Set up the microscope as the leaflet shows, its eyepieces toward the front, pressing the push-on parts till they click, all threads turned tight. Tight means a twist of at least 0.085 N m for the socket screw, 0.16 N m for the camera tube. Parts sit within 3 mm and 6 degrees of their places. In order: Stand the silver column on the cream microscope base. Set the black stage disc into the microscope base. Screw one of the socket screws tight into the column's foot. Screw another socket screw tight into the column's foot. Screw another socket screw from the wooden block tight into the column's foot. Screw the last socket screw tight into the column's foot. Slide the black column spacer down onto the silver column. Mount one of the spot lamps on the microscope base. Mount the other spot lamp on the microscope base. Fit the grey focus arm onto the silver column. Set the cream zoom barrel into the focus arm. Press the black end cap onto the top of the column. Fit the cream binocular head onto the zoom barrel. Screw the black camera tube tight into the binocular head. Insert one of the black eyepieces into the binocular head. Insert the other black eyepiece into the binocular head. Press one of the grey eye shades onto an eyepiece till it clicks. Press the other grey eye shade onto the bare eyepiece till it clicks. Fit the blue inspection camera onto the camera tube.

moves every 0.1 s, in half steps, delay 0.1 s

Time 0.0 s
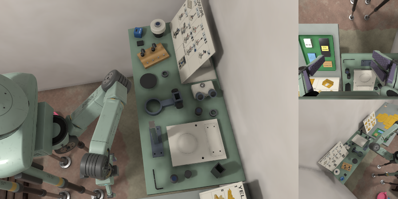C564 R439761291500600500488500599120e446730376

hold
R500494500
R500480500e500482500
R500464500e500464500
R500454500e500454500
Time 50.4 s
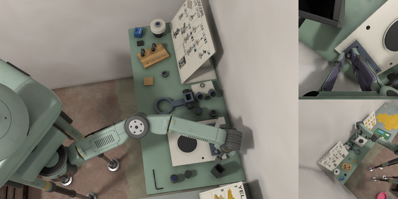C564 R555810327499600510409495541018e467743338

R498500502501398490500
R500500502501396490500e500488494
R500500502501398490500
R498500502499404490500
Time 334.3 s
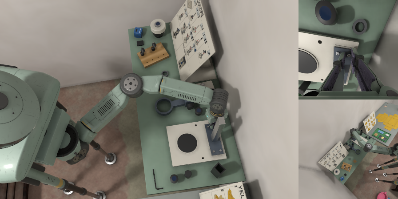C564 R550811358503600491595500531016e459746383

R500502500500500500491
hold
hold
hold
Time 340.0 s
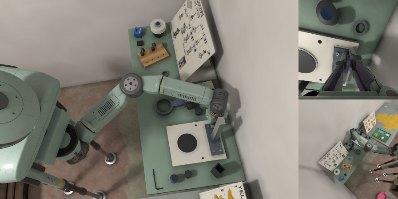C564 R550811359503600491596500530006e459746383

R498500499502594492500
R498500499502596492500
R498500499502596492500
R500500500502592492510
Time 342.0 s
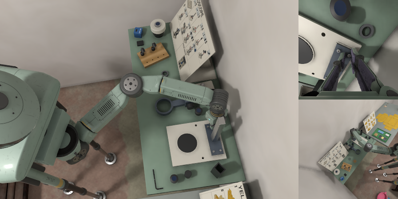C564 R550811358503600491582503557016e460745382

R500502500500500500491
hold
hold
hold
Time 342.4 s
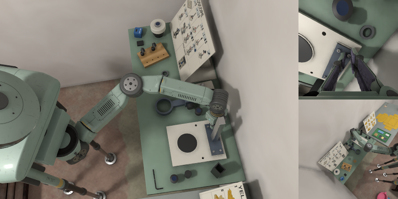C564 R550811359503600491582502557006e460745382

hold
hold
R498502499500504500497
R498502499501524498500
R498502499501546496500
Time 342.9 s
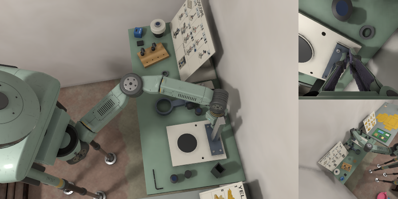C564 R550811358503600492585501552005e459745383

R498502499501558496500
R498502499501558496500
R498502499501540498500
hold
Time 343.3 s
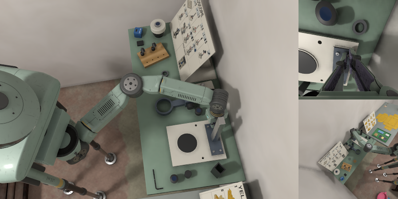C564 R550811359503600492598499522005e460746383

hold
hold
R500502500499530497500
R500502500502560494500
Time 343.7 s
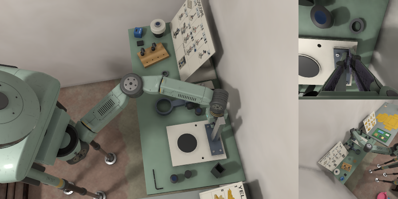C564 R550811359503600491598499517004e459747383

R499502502502576492500
R500502500502572494510
R502502501501548496500
hold
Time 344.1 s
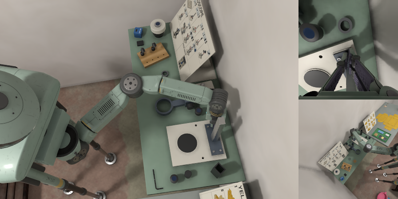C564 R549811359502600492595495469003e459748384

hold
hold
hold
hold
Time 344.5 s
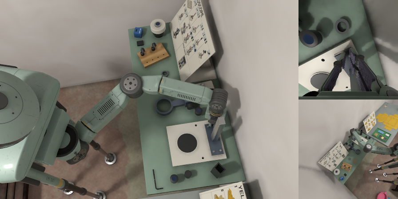C564 R549811359502600492594495466014e459748384

hold
R506500495497462501500
R508500496496422505500
R508500496496404507500
R505502497496406507500
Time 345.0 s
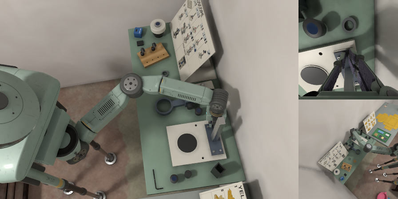C564 R549811359502600492599499515014e460747383

R505502497497438503500
hold
R503502499500494500500
R500504500500498500491
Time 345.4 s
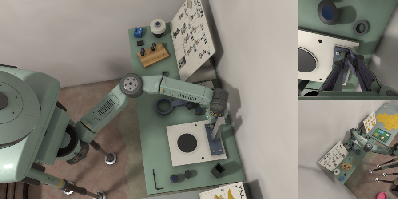C564 R550810358503600491594500534014e460746383

hold
hold
hold
R498502499499500502496
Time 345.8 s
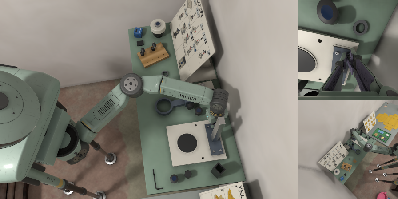C564 R550811359503600491594500534006e459746383

hold
hold
R500502500500502500500
hold
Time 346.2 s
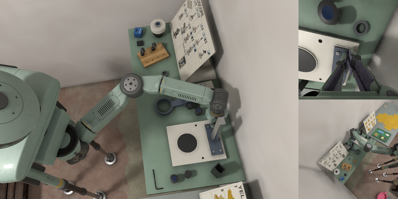C564 R550810359503600491594500533004e460746383

R500502500500502500500
hold
hold
R500502500501530498500
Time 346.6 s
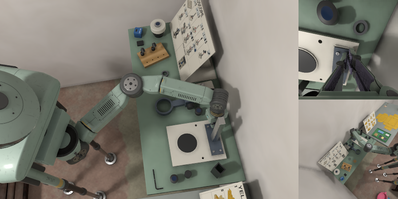C564 R550810359503600491595500532004e460746383

R500502500502560494500
R500502500502574492500
R500502500502572492510
R502502501501548496500
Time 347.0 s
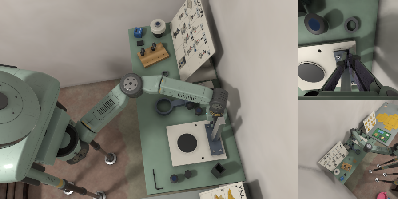C564 R549810359503600491599496488003e459747383

R503504499
hold
hold
hold
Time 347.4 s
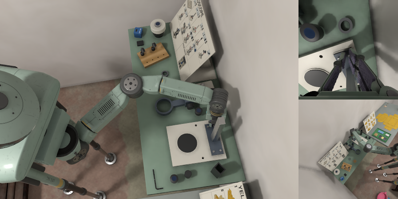C564 R549811359502600491598496479014e459748383

hold
R500502500501510498500
R499500502501518498500
R499498502501522498500
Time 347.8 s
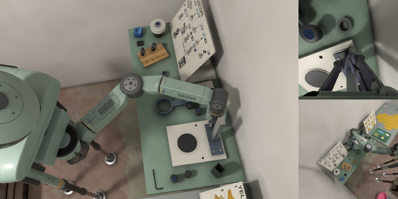C564 R549810359503600491596495474014e459748383

R502498501501524498500
R503498499501524496500
R503498499501524496500
R503498499501524498500
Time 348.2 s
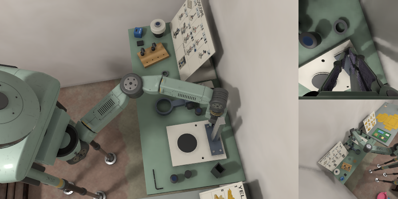C564 R549810359503600491590494456015e459748384

R503498499501524498500
R503496499499522497500
R500496500501522498500
R500496500501522498500
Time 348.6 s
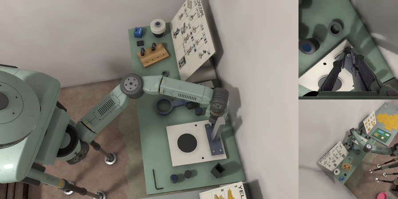C564 R550809359502600491581493442016e460748383

R501498498501522498500
R500498500501514498500
hold
hold
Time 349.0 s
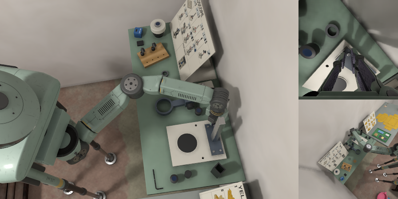C564 R550809359503600491576492436016e460748383

hold
R499490502
R497478503
R489464503501504498500
R473460500503510497500
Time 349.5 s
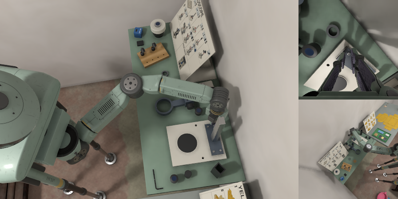C564 R549806359503600491576492436016e458746384

R446460498506518494500
R423468493509526492500
R409472484512532489500
R405476475512534489500
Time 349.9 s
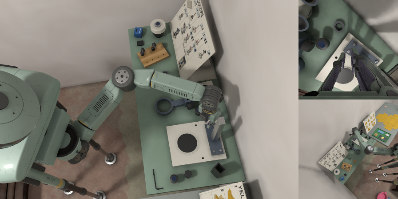C564 R537798358507600496566492425016e446739393

R405478468510534488500
R409480463510534488500e429480534
R413482456508532488500
R416484447508534488500
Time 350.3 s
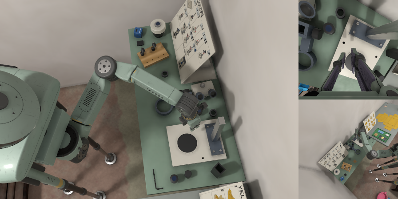C564 R516794350518598501543493410016e430734400

R420486442506534487500
R422488436504534487500e464520522
R427488431504534487500e479534521
R433490427505534485500
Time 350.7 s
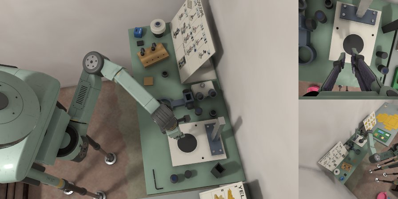C564 R500791338528596500519495402016e422735405

R439492420503534484500
R444494416500534485500
R454498412500532485500
R461500404498534485500
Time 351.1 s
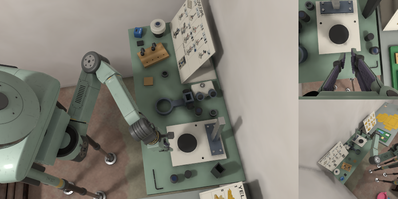C564 R488789321539592494495496400016e422735404

R474504402498534485500
R487506402497534484500
R506512406497534484500
R527514408495534484500
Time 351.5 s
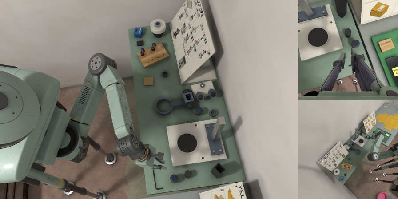C564 R485791301546587483471497404016e434734399

R550518419494534486500
R568522435494532486500
R583524455492532485500
R589522469490532484500
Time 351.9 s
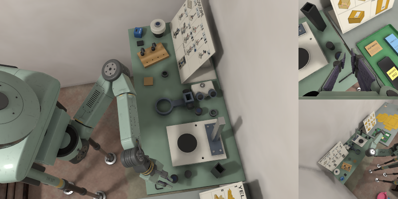C564 R498795286549581469449498414016e446741394

R578518484492528487500
R561514494495520490500
R534508498497510495500
hold
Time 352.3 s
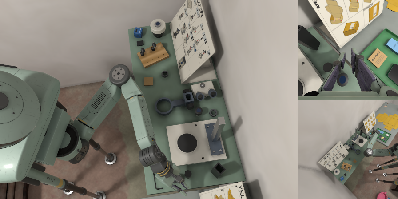C564 R510798284549577458437498422016e448749394

hold
R501500503
B500500501
B498500509
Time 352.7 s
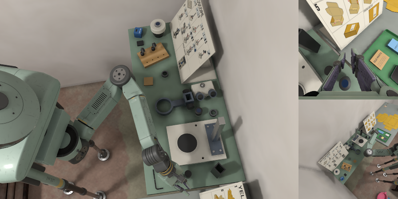C564 R510798284549576458437498423016e448749394

B495499524
B491499541
B488498556
B487498564
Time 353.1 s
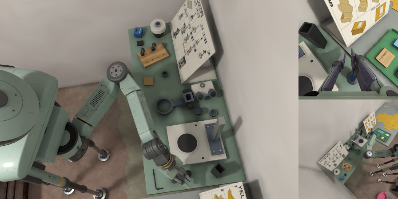C564 R512798302553576463445498416016e438749406

B486497568
B487498566
B488498557
B491499544
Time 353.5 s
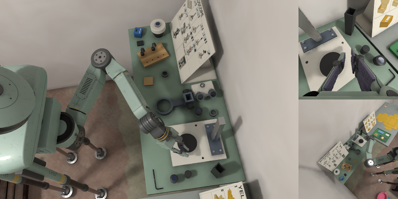C564 R510798332559576473460498408016e418749423

B494499528
R500500500501500498500
hold
hold
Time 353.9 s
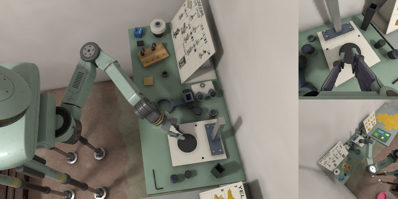C564 R508798344561576477466498406016e412749427

R500500500
hold
hold
E496500
E477500
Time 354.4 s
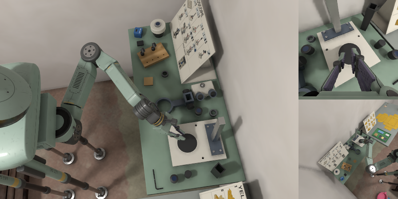C564 R508798343561576477466499406016e412749427

E446499
E411498
E387498
E381498
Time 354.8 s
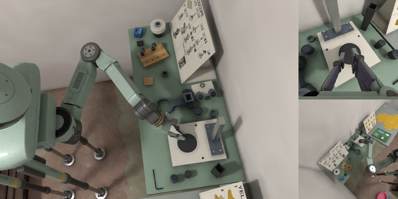C564 R508798344561576477466499406016e412749427

E396498
E428499
hold
hold
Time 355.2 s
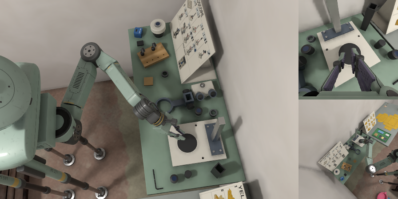C564 R508798344561576477466499406016e412749427

hold
hold
hold
hold
R514492488498508496540
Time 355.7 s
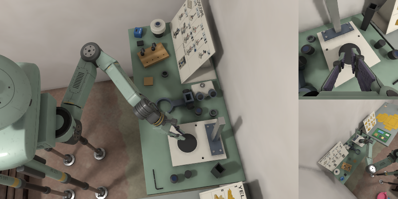C564 R508798343561576477466499406016e412749427

R529486473498516492540
R548484452496524488540
R562486440494530486537
R570490432491534484500
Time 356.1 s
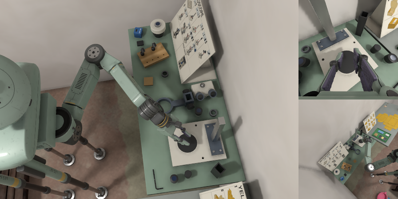C564 R517795335561571465452499412038e420753425

R574496431491536484500
R572502429491536484500
R568504434489534484500
R554508446490528488500
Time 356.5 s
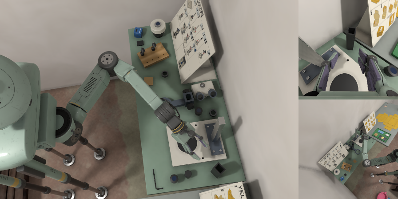C564 R533795319556561444429500429059e433762418

R541510461492520492500
R523506479496510494500
R508502494
hold
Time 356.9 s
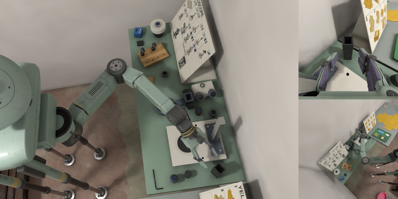C564 R537796315554557438425500434059e438767415

R498500500500500500500
hold
hold
R510508492
R519516481
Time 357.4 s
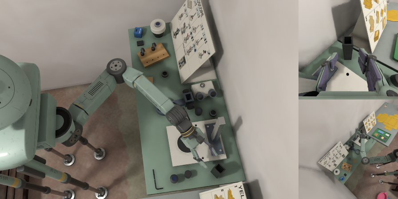C564 R538797315554557438425500434059e439767414

R529528471
R535534463
R535536461
R531534463
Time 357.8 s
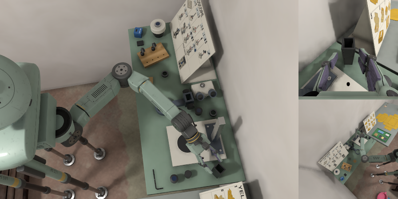C564 R544803308554558438424500434059e446770408

R521524475
R512512488
R506504496
hold
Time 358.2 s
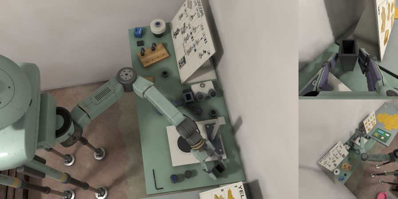C564 R547807304554557438425500434059e449772405

hold
R500500500500500500464
hold
hold
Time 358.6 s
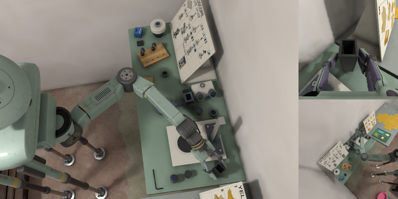C564 R547807304554557438425500434052e449772405

hold
hold
hold
hold
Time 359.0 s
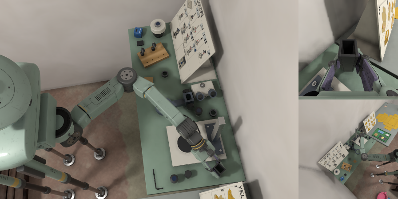C564 R547807304554557438425500434034e449772405

hold
hold
hold
hold
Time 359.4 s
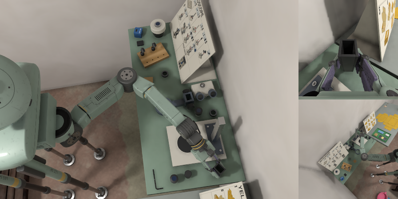C564 R547807304554557438425500434034e449772405

hold
R500488500
R500472500
R500442500
R500418502
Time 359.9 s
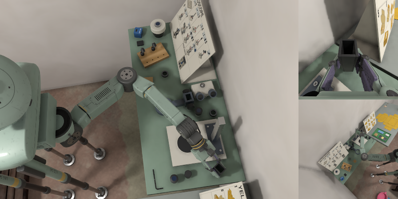C564 R547803304554558439425500434034e449769405

R498404504
R500398508500502500500
R500392512500504500500
R500392514498508500500
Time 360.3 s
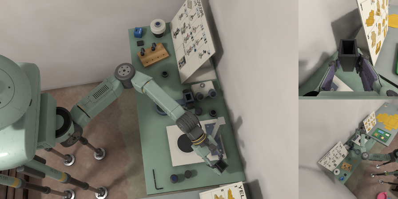C564 R547780306553558438424500435034e449759405

R501398518498514500500
R501400522500522500500
R501400528500526500500
R499402534500526500500
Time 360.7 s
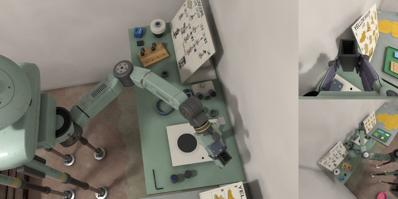C564 R547759310544558431415500447034e451754402

R501406542500526498500
R502408550500528498500
R502418560500526500500
R502428566500524500500
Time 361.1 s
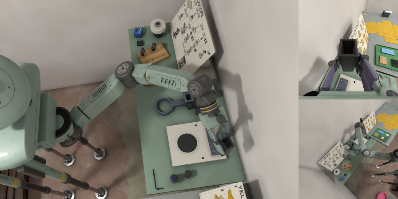C564 R547742319531557424408500462034e455748396

R504446562500520500500
R504466546500516500500
R503484526
hold
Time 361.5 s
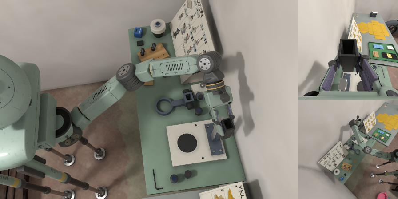C564 R548732330520557420403500475034e458742390

hold
hold
hold
R501496518500504500500
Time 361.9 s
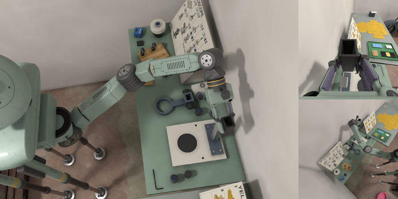C564 R548732331520557421403500475034e458742390

R501492536500510500500
R502498554500514500500
R502508558500516500500
R502516546500514500500
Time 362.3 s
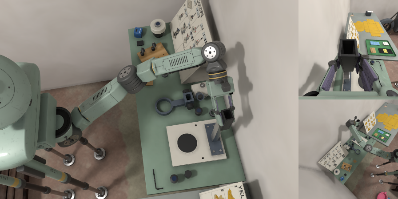C564 R548732340514557419401500483034e460739385

R501518524
R500512508502504500500
hold
hold
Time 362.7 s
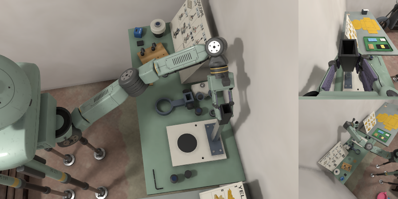C564 R548734343510557419401500488034e461738382

hold
hold
R500504498
R498508498
R498512498
